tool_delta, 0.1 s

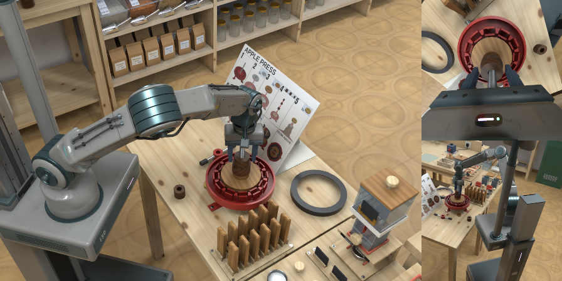R 93 975 929, 0 100 0, -100 0 -4, 60. Base. Camera 1936, 0 70 72, 100 0 0

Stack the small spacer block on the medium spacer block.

R499500489 B500500500
